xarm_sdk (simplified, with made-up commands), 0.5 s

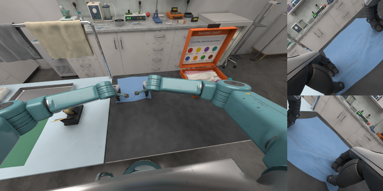R 557 -86 15, -2 0 -100, 100 1 -2, 22, tips 17 38 125, 21 76 125, 4 76 125. L 551 100 15, 0 0 -100, -100 0 0, 27, tips 16 -33 125, 20 -74 125, 5 -75 125. Base. Head -8 52. Camera 153 -10 523, 61 -9 -79, -14 -99 0
right.set_servo_cartesian([556.8, -86.1, 15.4, -179.0, 0.0, 90.3])
right.set_gripper_position(198)
right.move_thumb(17.1, 38.4, 124.6)
right.move_index(21.5, 75.6, 125.4)
right.move_middle(3.9, 75.9, 125.2)
left.set_servo_cartesian([550.7, 99.9, 15.4, 180.0, -0.1, -90.1])
left.set_gripper_position(239)
left.move_thumb(16.5, -32.8, 124.7)
left.move_index(20.5, -74.1, 125.4)
left.move_middle(4.8, -75.5, 125.2)
base.move(0.0, 0.0, 0.0)
head.move(-7.9, 52.0)

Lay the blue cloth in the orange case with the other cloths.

right.set_servo_cartesian([563.1, -86.7, 9.7, -178.4, 0.1, 90.3])
right.set_gripper_position(43)
right.move_thumb(14.8, 38.4, 124.1)
right.move_index(21.4, 67.5, 125.5)
right.move_middle(3.9, 66.8, 125.2)
left.set_servo_cartesian([557.1, 101.1, 10.9, 179.9, 0.1, -90.0])
left.set_gripper_position(75)
left.move_thumb(15.0, -32.7, 124.5)
left.move_index(21.3, -64.9, 125.4)
left.move_middle(3.9, -66.4, 125.2)
